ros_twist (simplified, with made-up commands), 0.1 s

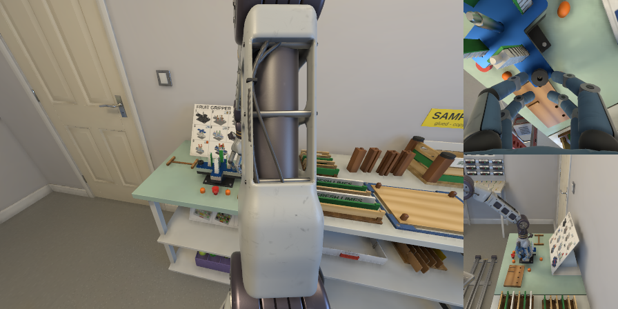R 620 -378 90, 1 0 -100, -19 -98 0, 36, tips 18 -27 147, 18 25 147, -18 19 145, -18 -18 145. Base. Head -52 31. Camera 295 119 511, 52 -68 -51, -79 -61 0

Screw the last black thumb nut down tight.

twist: {linear: {x: 0.000, y: 0.000, z: 0.000}, angular: {x: 0.00, y: 0.00, z: 0.00}}
gripper: {position: 0.033}
thumb: {thumb_x: 0.004, thumb_y: 0.009, thumb_z: 0.001}
index: {index_x: 0.000, index_y: 0.000, index_z: 0.000}
middle: {middle_x: 0.000, middle_y: 0.000, middle_z: 0.000}
ring: {ring_x: 0.000, ring_y: -0.013, ring_z: 0.006}
cmd_vel: {linear: {x: 0.000, y: 0.000}, angular: {z: 0.00}}
head: {pan: 0.00, tilt: 0.00}
